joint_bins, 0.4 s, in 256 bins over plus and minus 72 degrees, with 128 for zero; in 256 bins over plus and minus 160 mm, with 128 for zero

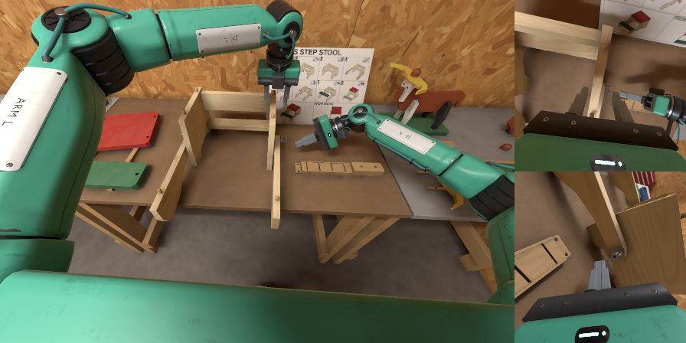R joints 68 43 -74 84 -53 58 36, 653 -116 71, -3 85 -53, 27 51 81, 0. L joints 107 10 -99 73 -81 84 62, 686 -21 215, 17 -1 -99, 0 -100 1, 46. Torso joints 602. Base. Camera 133 3 537, 63 4 -78, 6 -100 0

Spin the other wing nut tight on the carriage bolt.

114 128 143 132 132 123 82 0 128 128 128 128 128 128 128 107 128 128 128 128
